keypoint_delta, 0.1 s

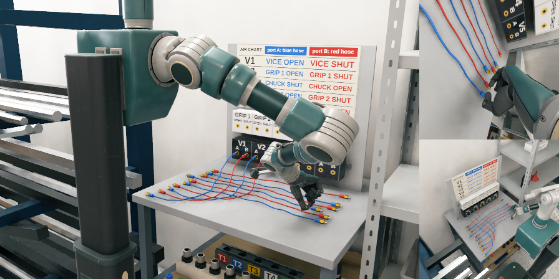R 315 524 1129, 38 88 -28, 57 2 82, 6, tips 17 32 107, 18 63 108, 6 43 74, -10 40 66, -21 39 60. Base. Camera 562, 0 26 97, 100 0 0

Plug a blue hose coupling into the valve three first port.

R511519493499500497503500504t500500500i500500500m500500500r500500500l499501499 B500500500
